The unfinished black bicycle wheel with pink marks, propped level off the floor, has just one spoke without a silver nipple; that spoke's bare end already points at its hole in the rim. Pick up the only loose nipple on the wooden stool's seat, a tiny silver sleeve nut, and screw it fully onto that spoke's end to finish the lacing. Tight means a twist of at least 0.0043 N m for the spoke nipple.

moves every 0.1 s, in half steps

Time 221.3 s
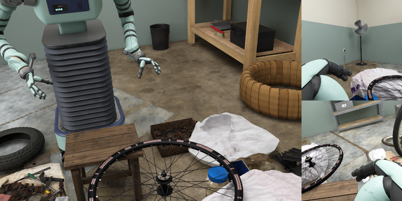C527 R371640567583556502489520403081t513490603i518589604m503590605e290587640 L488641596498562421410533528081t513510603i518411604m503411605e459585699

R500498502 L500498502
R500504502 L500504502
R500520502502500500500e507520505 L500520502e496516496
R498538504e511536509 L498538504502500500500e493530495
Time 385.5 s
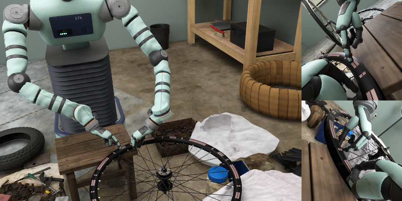C527 R440701530510599495588489453000t528565579i524593602m505534554e353620545 L471702532480598509581512558004t512473604i513449605m505463563e502622600

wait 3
Lt501500500
hold
hold
L498498500
Ri499496501 L496500498t501501500
L494500497
L489498495
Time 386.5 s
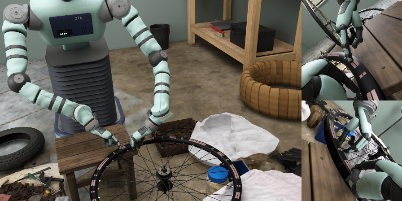C527 R440701530510599495588489453000t528565579i524593602m505534554e353620545 L470703532480598509581512558005t513474604i513449605m505463563e501622599

L492494497t501500500
Ri499495502 L496490500
Ri500495502 L498490500
L498490500
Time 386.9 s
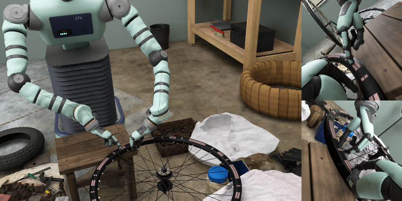C527 R440701530510599495588489453000t528565579i524592602m505534554e353620545 L470702531480598508581512558006t513475605i513449605m505463563e501622599

L496490500t501498499
L496490500
L498490500t501498499
L498492500
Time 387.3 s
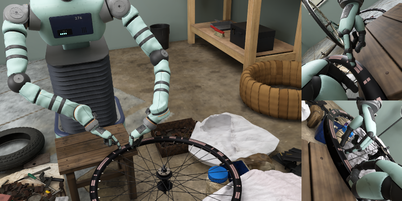C527 R440701530510599495588489453000t528565579i524592602m505534554e353620545 L469700531480598509581512558004t513473604i513449605m505463563e502621600

L504496504t500500501
L511500505t499501501
L511508505
L507514505
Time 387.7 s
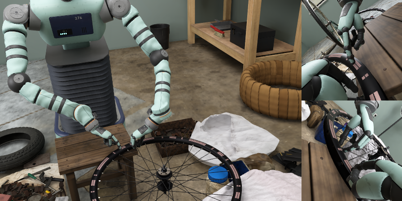C527 R440701530510599495588489453000t528565579i524592602m505534554e353620545 L471702532480598508581512558005t513473605i513449605m505463563e502622600

L496510500
Ri499495502 L490502497
L490494497
L494490499
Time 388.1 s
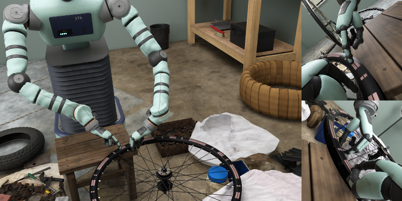C527 R440701530510599495588489453000t528565579i524592602m505534554e353620545 L470703531480598509581512558006t512474605i513449605m505463563e501622599

L498490500
L498490500t501498499
L496490500t501497499
L496492500
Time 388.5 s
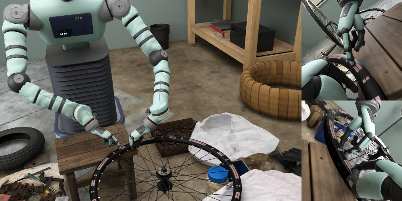C527 R440701530510599495588489453000t528565579i524592602m505534554e353620545 L469701531480598508581512558005t512474604i513449605m505463563e502622600

L498492500
L500490500t501498500e503494494
L504494504e504494496
L511500505t500501500
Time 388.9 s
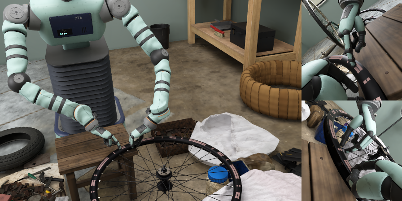C527 R440701530510599495588489453000t528565579i524592602m505534554e353620545 L470700531480598509581512558003t513472604i513449605m505463563e503621600

L513508507
L509512505
L502508504
hold
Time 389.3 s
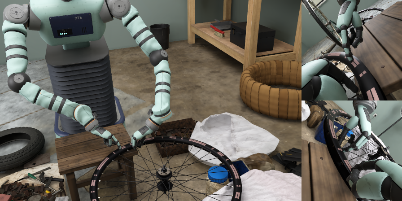C527 R440701530510599495588489453000t528565579i524592602m505534554e353620545 L472703532480598508581512558005t513473604i513449605m505463563e502621599

hold
hold
hold
hold
Lt500500501
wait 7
Lt500500499
hold
Ri499494502
L498498500
L494500501
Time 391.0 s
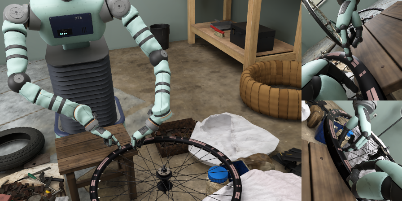C527 R440701530510599495588489453000t528565579i524592602m505534554e353620545 L471703532480598509581512558004t513473604i513449605m505463563e502622599

L490498499
L488498497
Ri499495502 L492498497
L496496498
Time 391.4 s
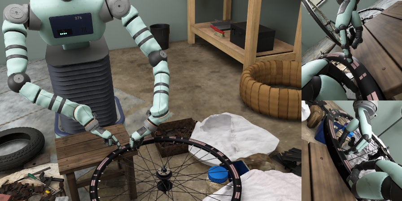C527 R440701530510599495588489453000t528565579i524592602m505534554e353620545 L470703531480598509581512558005t512474604i513449605m505463563e501622599

hold
Lt501499500
hold
Lt501498500
hold
Lt501497500
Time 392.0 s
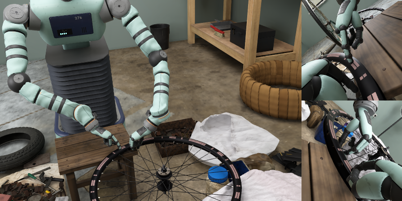C527 R440701530510599495588489453000t528565579i524592602m505534554e353620545 L469703531480598509581512558005t512474605i513449605m505463563e501622599

hold
Ri500496501
L498494500
L498492500t502498500
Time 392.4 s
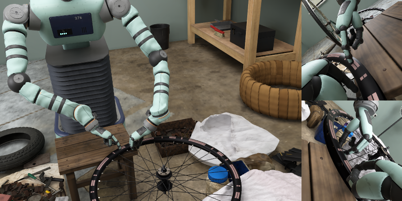C527 R440701530510599495588489453000t528565579i524592602m505534554e353620545 L469703531480598509581512558005t512474605i513449605m505463563e501622599

L500492500t502497500
L500492502
hold
Lt501497499
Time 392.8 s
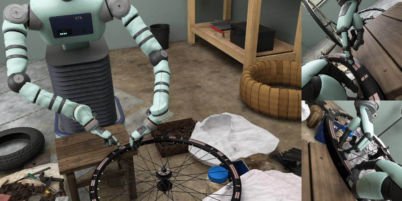C527 R440701530510599495588489453000t528565579i524592602m505534554e353620545 L470702531480598508581512558004t513473605i513449605m505463563e502621599

L498498500
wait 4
Ri500497502
hold
hold
Ri500498501 L498494500t500498499
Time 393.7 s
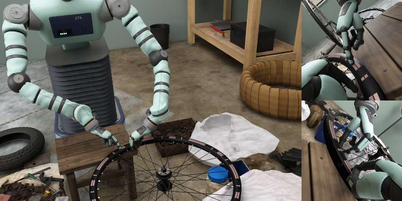C527 R440701530510599495588489453000t528565579i524592602m505534554e352620545 L469702531480598509581512558004t513473605i513449605m505463563e501622599

Ri500496501 L498492500
L496492500
Ri500496501 L496494498
Ri500497501 L496496498
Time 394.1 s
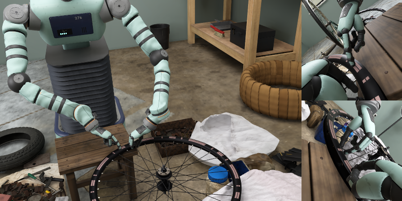C527 R440701530510599495588489453000t528565579i524593602m505534554e353620545 L469701531480598509581512558004t513472604i513449605m505463563e502621599

hold
hold
Ri500496501
Lt501500500
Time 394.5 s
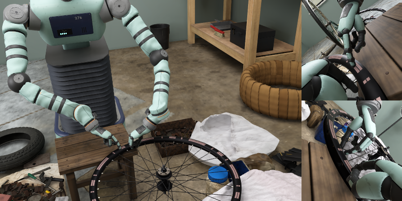C527 R440701530510599495588489453000t528565579i524593602m505534554e353620545 L469701531480598509581512558003t513472604i513449605m505463563e502621599

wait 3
Ri500495502
hold
L496498500t500501500
L494496499
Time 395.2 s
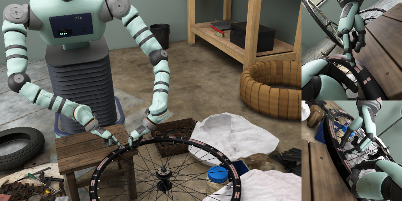C527 R440701530510599495588489453000t528565579i525592602m505534554e353620545 L468701531480598509581512558004t513473604i513449605m505463563e502621599

L494496499
L496494498t500499500
L498490500
Ri499496502 L502490504t500498500
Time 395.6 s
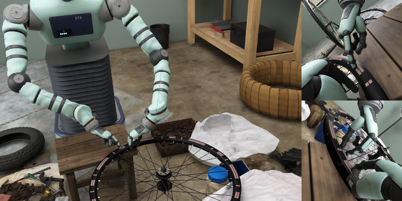C527 R440701530510599495588489453000t528565579i525592602m505534554e353620545 L468700530480598509581512558006t513474604i513449605m505463563e502621599

L513494509
L519502510
L515512508
L507516505
